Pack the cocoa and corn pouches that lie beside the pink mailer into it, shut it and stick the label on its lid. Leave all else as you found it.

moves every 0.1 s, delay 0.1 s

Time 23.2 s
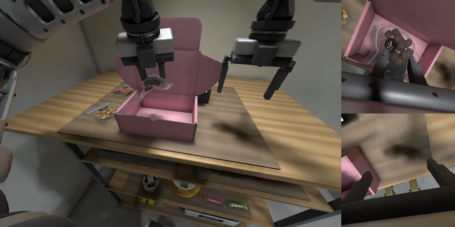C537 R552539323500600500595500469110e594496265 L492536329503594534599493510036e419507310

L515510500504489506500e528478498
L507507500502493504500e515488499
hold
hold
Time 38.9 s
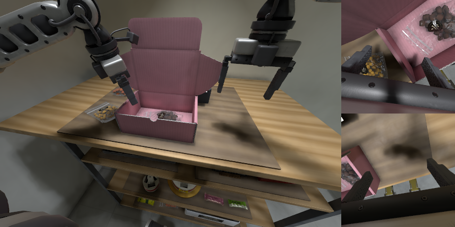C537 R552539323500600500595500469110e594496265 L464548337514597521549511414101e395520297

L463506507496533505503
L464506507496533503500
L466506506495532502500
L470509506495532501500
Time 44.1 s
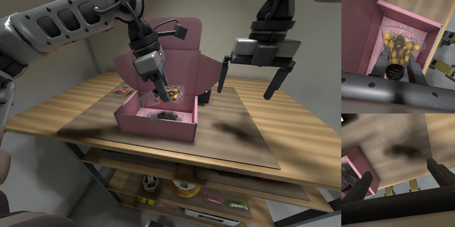C537 R552539323500600500595500469110e594496265 L499544328533594506495508400036e414512309

hold
hold
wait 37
L501513504e498502500
L501526507
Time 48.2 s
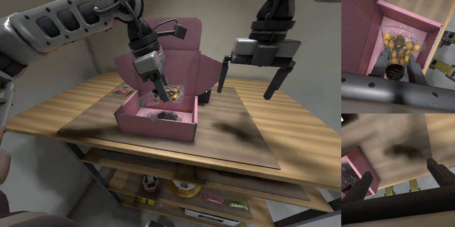C537 R552539323500600500595500469110e594496265 L499544328533594506495508400036e413512309

L501532506
L501531504
L500524502
L499517500
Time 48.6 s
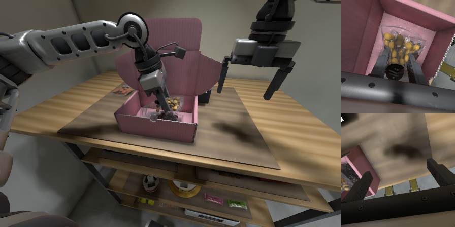C537 R552540323500600500595500469110e594496265 L500557331533594506495508400036e413517310

L500511500
L500506500500500500540
L500503500500500500540
L500502500500500500540
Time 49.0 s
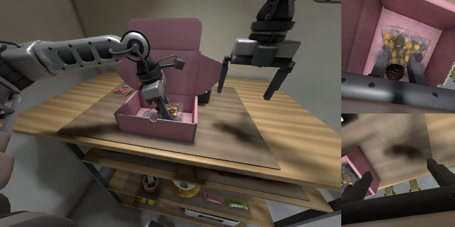C537 R552540323500600500595500469110e594496265 L500562331533594506495508400038e412519310

L500502500500500500517
hold
hold
hold
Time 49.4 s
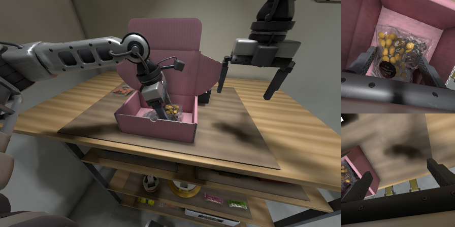C537 R552540323500600500595500469110e594496265 L500563331533594506495508400085e412519310

hold
hold
hold
hold
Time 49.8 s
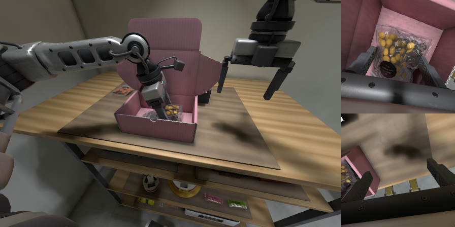C537 R552540323500600500595500469110e594496265 L500563331533594506495508400085e412519311

L499489499
L496476498
L492464496501499499500
L488459494502497499500e491484489
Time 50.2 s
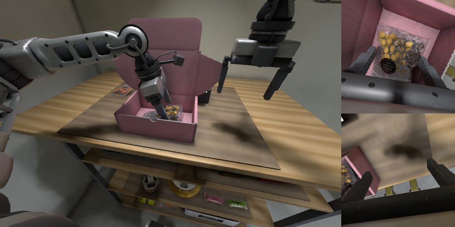C537 R552540323500600500595500469110e594496265 L499558330533594506495508400085e412518310

L484466489504495498500
L482478486504494497500
L487490491503496498500
hold
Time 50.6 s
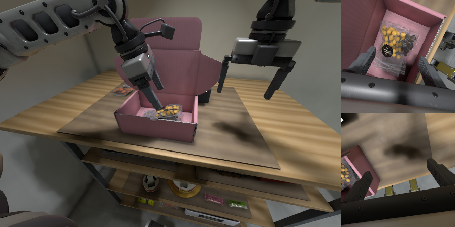C537 R552539323500600500595500469110e594496265 L492543326536593513502513401085e405513304

hold
hold
B499500501
B490500511
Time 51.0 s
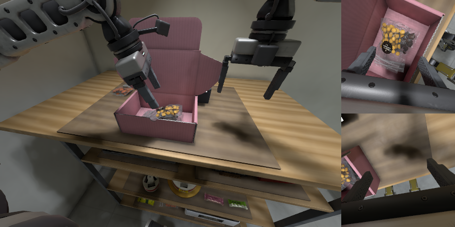C537 R552539323500600500595500469110e594496265 L491543325536592514503514401085e404513303

B476499527
L498499498 B466499539
R498498498 B466499539
B478500525
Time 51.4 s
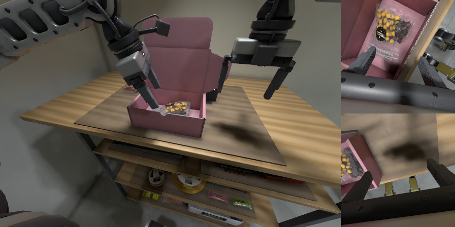C537 R552539323500600500595500469110e594496265 L491543325536592514503514401085e404513303

hold
R503502502 L502501502
hold
hold
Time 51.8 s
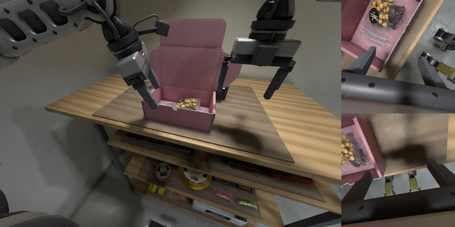C537 R552539323500600500595500469110e594496265 L491543325536592514503514401085e404513303

hold
hold
R505498502501508501496 L494495509499498500500
R510496505503517503490 L488489518498497500496
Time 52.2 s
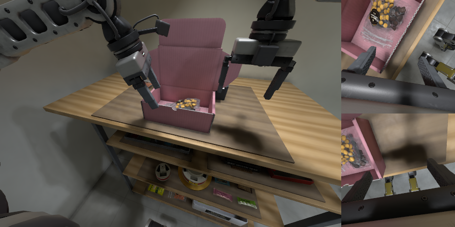C537 R552539323500600500595500468110e594496265 L491543326536592514503514401085e404513303

R514494508504525505500 L483484527498495501500
R516492510504530506494 L480480533498494501500
R517492511504533507500 L480479535497494501500
R516492513503534508494 L481481535497494502496
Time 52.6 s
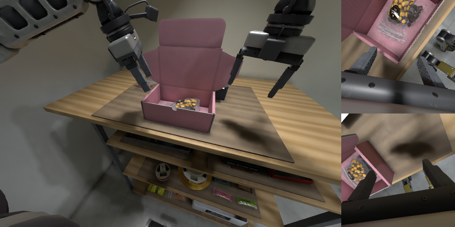C537 R558536326494600507574509434094e597496262 L483535338534593513511510401081e404513303

R514493513502533509500e504497493 L483482534498494502500
R513494514502533509494 L483483533498495501500
R511493514502533510500 L485484532498495501500
R510494515501533511495 L487485532498495502496
